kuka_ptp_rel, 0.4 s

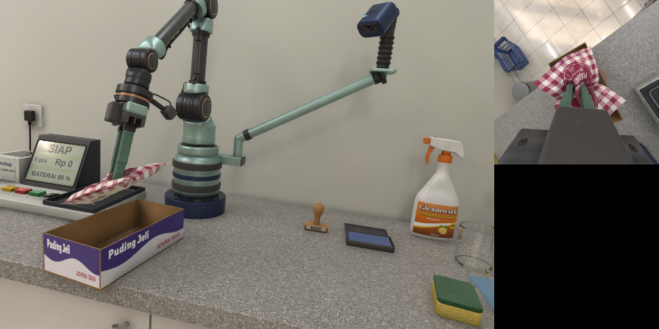R joints 5 -10 138 33 36, 343 -28 164, 32 -3 -95, -62 -76 -19, 15. Camera 901 355 326, -96 -22 -19, -24 97 8

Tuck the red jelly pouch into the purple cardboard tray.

PTP_REL {A1 -0.01, A2 0.59, A3 0.29, A4 -0.89, A5 0.01}
GRIP(13.3)
